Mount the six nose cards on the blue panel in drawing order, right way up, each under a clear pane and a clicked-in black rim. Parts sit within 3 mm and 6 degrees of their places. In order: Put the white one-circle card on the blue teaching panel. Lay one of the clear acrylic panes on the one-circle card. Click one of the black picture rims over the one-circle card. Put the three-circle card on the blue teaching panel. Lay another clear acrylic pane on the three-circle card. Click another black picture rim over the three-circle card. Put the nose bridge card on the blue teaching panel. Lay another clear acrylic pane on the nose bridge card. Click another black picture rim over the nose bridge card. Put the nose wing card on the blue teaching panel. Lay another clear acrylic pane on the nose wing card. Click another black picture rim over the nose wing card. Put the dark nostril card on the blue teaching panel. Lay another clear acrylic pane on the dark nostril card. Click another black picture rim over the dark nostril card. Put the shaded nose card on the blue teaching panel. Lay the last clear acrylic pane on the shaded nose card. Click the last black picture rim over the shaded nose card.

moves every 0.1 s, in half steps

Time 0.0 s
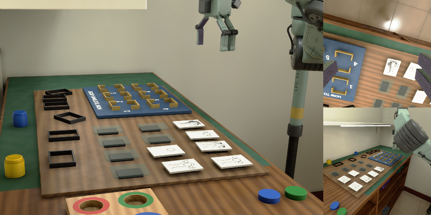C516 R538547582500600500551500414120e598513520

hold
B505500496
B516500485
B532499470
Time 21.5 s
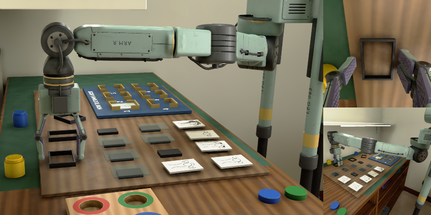C516 R447593489499600500596501526070e533536519

hold
R500500500501500498476
hold
hold
hold
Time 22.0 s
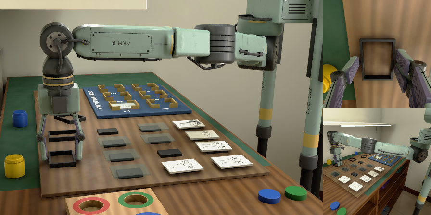C516 R447593489500600500596500526057e532536519

hold
hold
hold
hold
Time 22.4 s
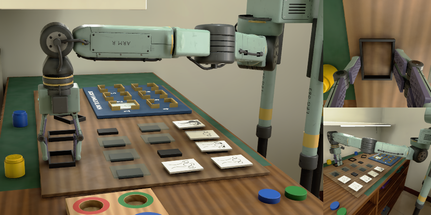C516 R447593489500600500596500526055e532536519

hold
hold
R501490503
R500474507498498499500
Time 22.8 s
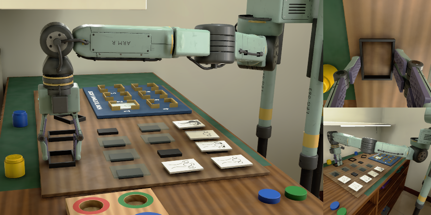C516 R447593489500600500596500526055e532536519

R505466525497488501500
R514474555500476500500
R521486572500466500500
R523494581501462498500
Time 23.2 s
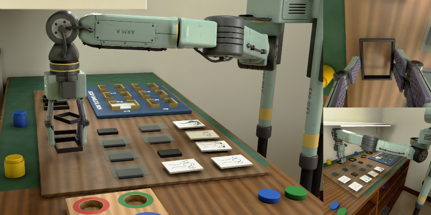C516 R450587498500600499591500541055e538531517

R521498584503462499500
R522500582503462499500
R522500582500460500500
R521500584500462500500
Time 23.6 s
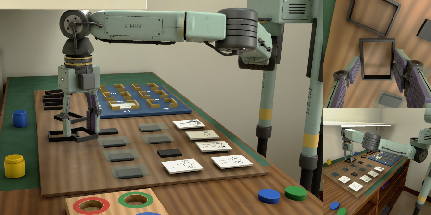C516 R454587516500600499576501565055e545527516

R522500585501462498500
R522500582503462499500e510472507
R522500585503460499500e508484503
R522500582500460500500e502508497
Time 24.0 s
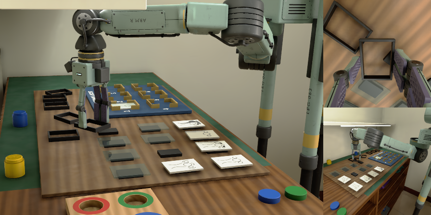C516 R459587534500600499555501583055e547522516

R520500581501462498500
R521500584501462498500
R522498582500462500500e492504502
R522498582502462501500e488512499
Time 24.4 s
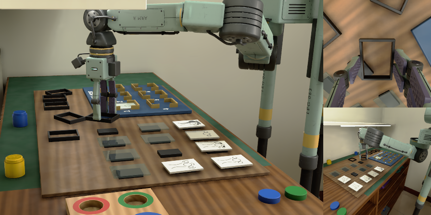C516 R463587551501600499530501595055e546523517

R520498581503462499500e483496508
R521492584501460498500e478484514
R521490584500460500500e474502509
R521488584500460500500e472504510
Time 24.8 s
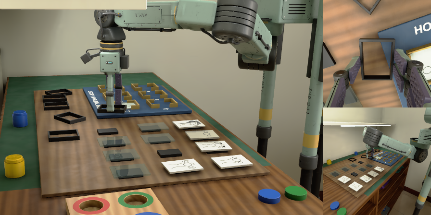C516 R468585569500600499502501600055e542522518

R520490581500462500500e470494516
R523492588501464498500e463504516
R520496578501470498500e461512515
R515504563501480498500
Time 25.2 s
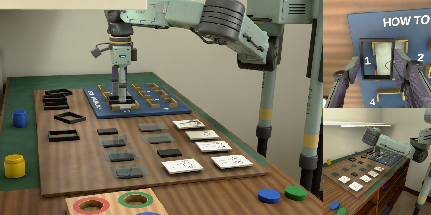C516 R472584586501600500477501597055e535523522

R511506541502490501500
hold
hold
hold
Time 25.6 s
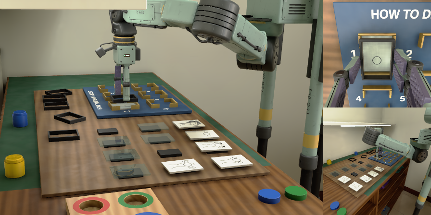C516 R474585592500600500472500596055e532522523

R500502500
R500504500
R498508499
R498512499
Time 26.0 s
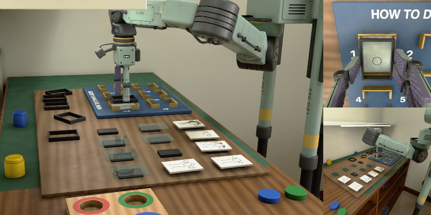C516 R473586591500600500473500596055e532523523

R498514499
R500514500
R500514500
R500518500
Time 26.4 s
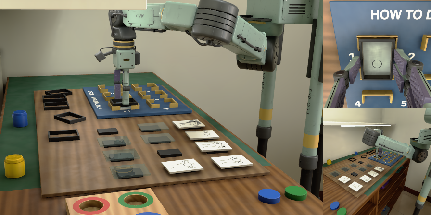C516 R473588591500600500473500596055e532524523

R500528500498500499500
R500534500
hold
hold
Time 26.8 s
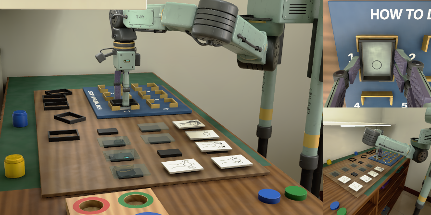C516 R473589592500600500472500596055e532524523

hold
R498512499
R498500499
R500496500
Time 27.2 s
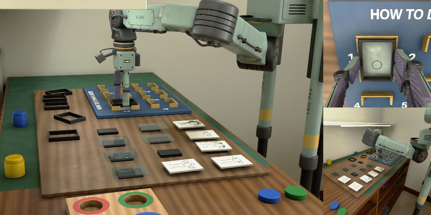C516 R473589592500600501472499596055e532524523

hold
hold
R500496500499500497515
hold
hold
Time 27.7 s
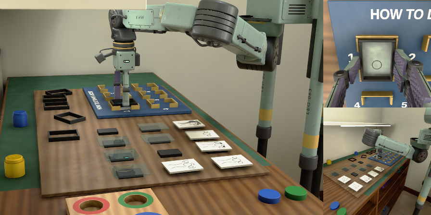C516 R473589592500600501472499596055e532524523

hold
hold
R500500500498500499500
hold
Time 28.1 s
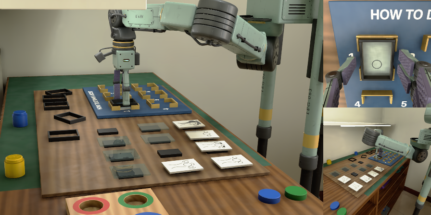C516 R473588592500600500472500596070e532524523

hold
R502492497
R504476493
R520470477
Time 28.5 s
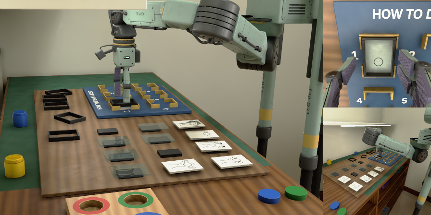C516 R474585591501600500473500596070e533523523

R543476454500502500500
R562488433
R569494426498502499500
R570498424499502497500e603520461
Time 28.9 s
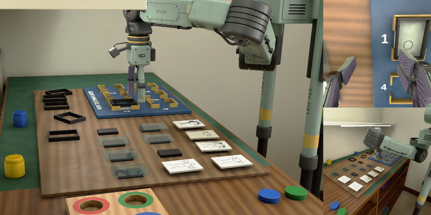C516 R487582577501600499474501597070e549522516

R571500423501504498500
R571500423
R571500423498502499500
R572500421
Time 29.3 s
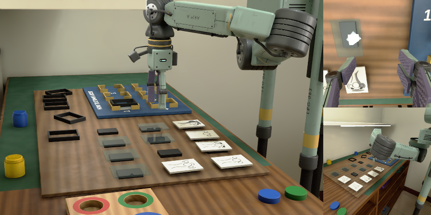C516 R502582560500600500476500597070e574528510

R572498421498502499500
R571498423499504497500
R570498424
R570506424498502499500e610504530
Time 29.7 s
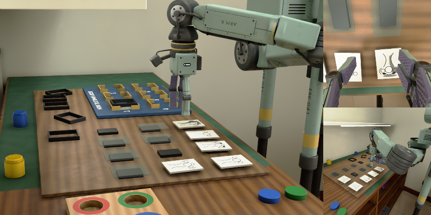C516 R517582544501600500478500597070e598534512

R565518428e599500535
R555524440e575514529
R538528458e550522519
R520522477
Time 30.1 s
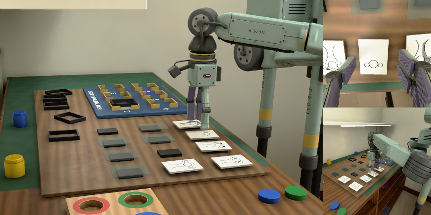C516 R528587533501600500478501598070e615537518

R509512489
hold
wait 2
R500512500502502501500
R501524498
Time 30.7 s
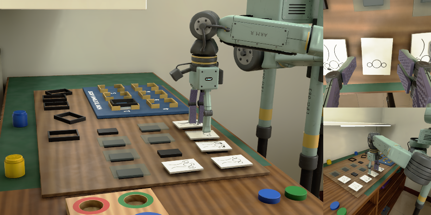C516 R528589532501600499478501598070e617538519

R503528499502502501500
R503522499
R502514501
hold
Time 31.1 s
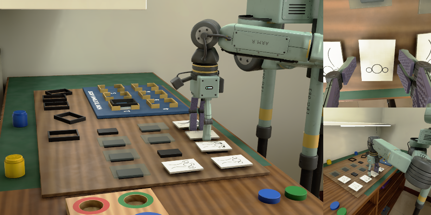C516 R529593532500600500479500598070e618541519

hold
hold
R500500500500500500482
hold
hold
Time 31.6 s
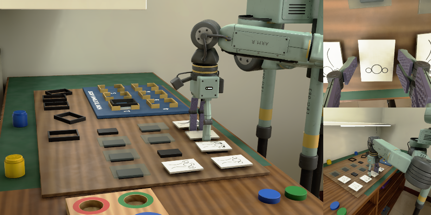C516 R529593532500600500479500598064e618541519

hold
hold
hold
R500500500500500500494
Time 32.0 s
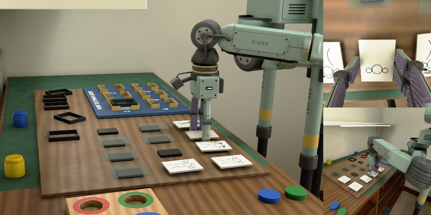C516 R529593532500600500479500598055e618541519

hold
R500488500
R500470500
R489456512
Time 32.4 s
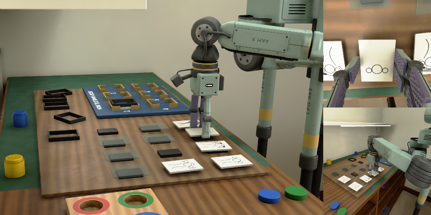C516 R529590532500600500479500598055e617539519

R473450537502500501500
R454460561504498501500
R442480579506498502500
R436496587506498502500
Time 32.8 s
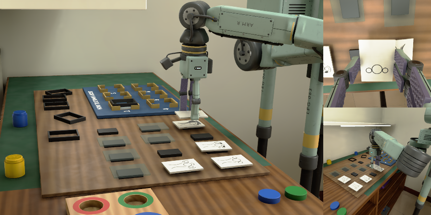C516 R520583544500600502478498598055e606532515

R434500591508498503500
R434500591508498503500
R434500591508498503500
R435500589508498503500
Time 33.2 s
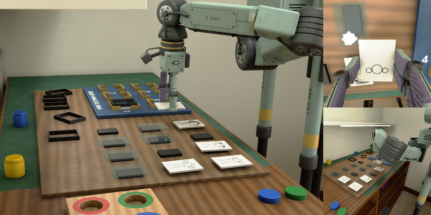C516 R506582563499600506477494597055e584526511

R434500591508498503500
R433502590508498503500
R434502588506498502500
R435500589506496502500e391490523
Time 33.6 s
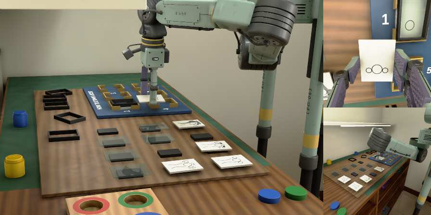C516 R492583582498599511476489596055e560521514

R434500591507496504500
R433500590507498504500
R433500590508498503500e392526536
R435502586508498503500e398536537
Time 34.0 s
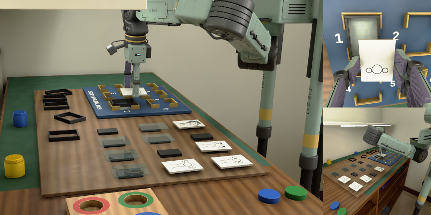C516 R479582600496599515474485595055e538522521

R435506586e404522546
R445510574503498502500
R460516555503498502500
R475514529
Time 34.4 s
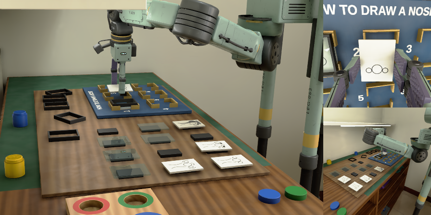C516 R467585616496598518473482595055e520525530

R488506511
hold
hold
hold
hold
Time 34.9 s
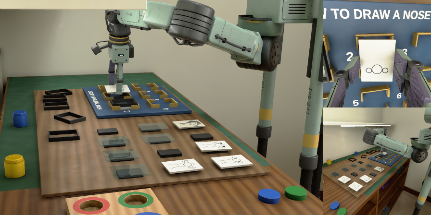C516 R466585618495598518473481594055e519525531

R501506498
R499512497
R498518499
R500522500
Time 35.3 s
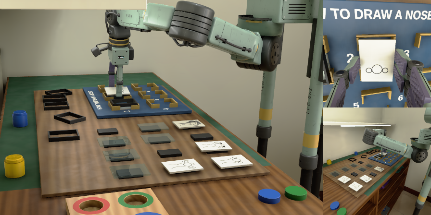C516 R466587617495598518473481594055e519526531

R500518500
R500512500
R501508498
hold
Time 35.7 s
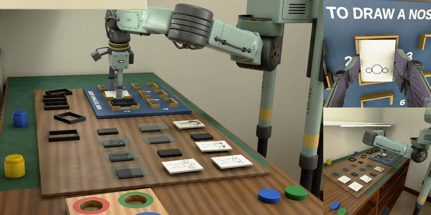C516 R466590618495598518473481594055e519527531

hold
R501500498500500500515
hold
hold
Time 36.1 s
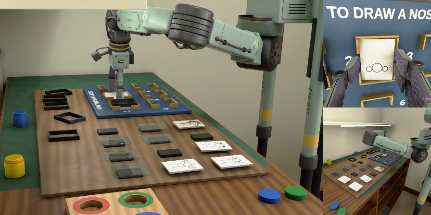C516 R466590617495598519473481594060e519527531

hold
hold
hold
R498498499
R499480497
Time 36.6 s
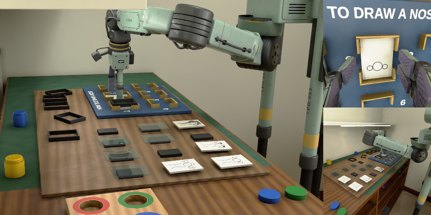C516 R466590617495598518473481594070e519527531

R501462488
R503464452497500498500
R506480415494500498500
R509494390494500498500
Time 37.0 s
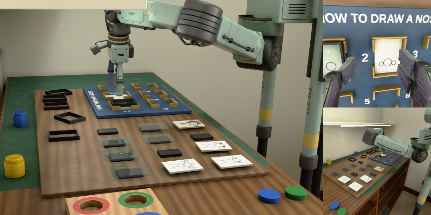C516 R466584608495599516473483595070e525525527

R509502386494500498500
R508506387492500497500
R508506385492500497500
R509506383492500497500
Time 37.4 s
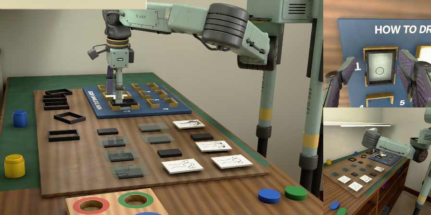C516 R468585584496599512473488595070e540526518

R508504385494500498500e559516472
R508506387492500497500
R509508386492500497500
R509508386492500497500
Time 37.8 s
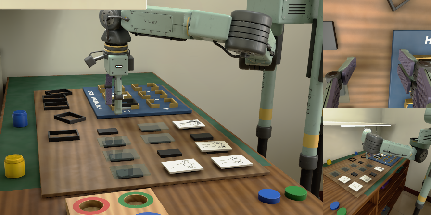C516 R470586559498600508472492596070e552529513

R508506385492498497500
R508506385491498499500
R509506386493500500500
R508506387494500498500
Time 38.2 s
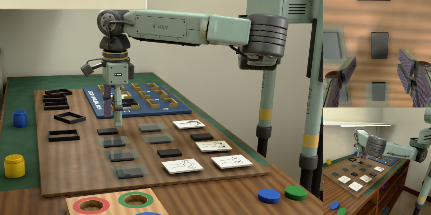C516 R472587535499600503472497596070e560530511

R508506392494500498500
R505508417
R504506440496500499500
R502504468
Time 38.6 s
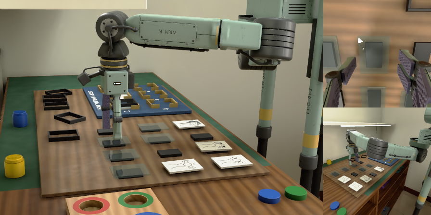C516 R474589516500600500472500596070e564532510

hold
hold
hold
R498510506
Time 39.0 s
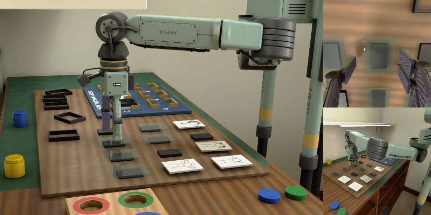C516 R474589515500600500472500596070e564532510

R497520508
R498524506
R499520502
R499510502
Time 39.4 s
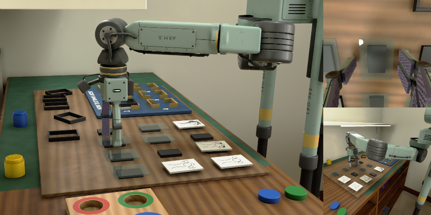C516 R474593516500600500472501596070e564534510

hold
R500500500
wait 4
R503500499
hold
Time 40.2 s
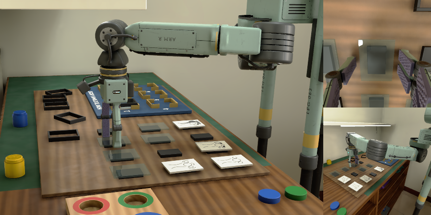C516 R474593516500600500472501596070e564534510

hold
hold
R499500502502502501481
hold
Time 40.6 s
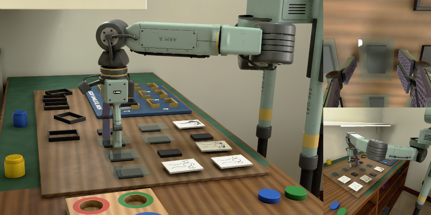C516 R474593516500600500473500596066e564534510

R500500500500500500500
hold
hold
hold
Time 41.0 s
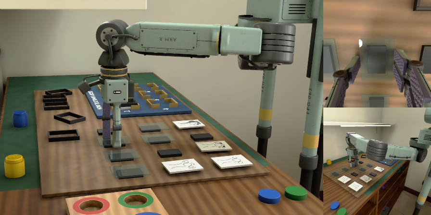C516 R474593516500600500472500596055e564534510

R500500500500500500494
hold
R501490503
R499474509
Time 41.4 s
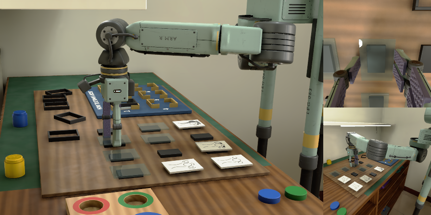C516 R474592517500600500472500596055e564534510

R497466534502500501500
R494474573503500502500
R492486601504500501500
R492490613506500502500
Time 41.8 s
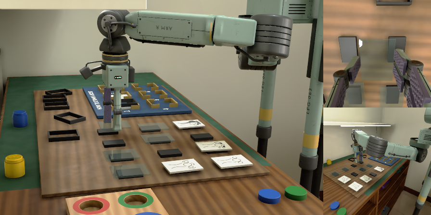C516 R472587533499600502472498596055e562530511

R492492613506500502500e471502504
R492494613506500502500e465504505
R492494615507500500500e457496510
R493494611507500500500
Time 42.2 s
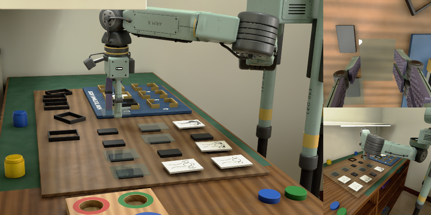C516 R471586557498600506472494596055e554529512

R492494615508500503500
R492494613506500502500
R491492614506500502500
R492494613506502502500
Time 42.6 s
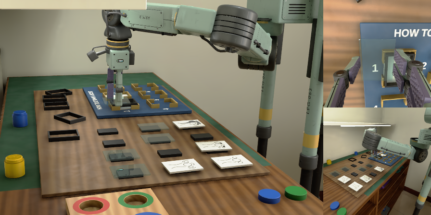C516 R469584581497599510472490596055e542527517

R492494613508502503500
R492494615509500501500
R492496613
R492498608504500501500
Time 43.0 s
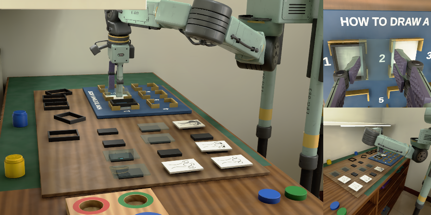C516 R467583605496599514473486595055e528524525

R492504594505500503500
R495512572
R495514543
R499508516
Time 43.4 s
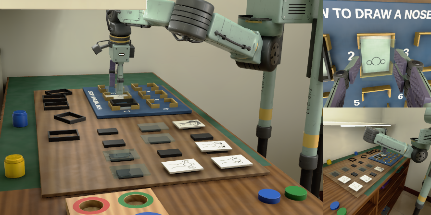C516 R466586618495599515473484595055e519523532

hold
hold
hold
R498504499501500498500
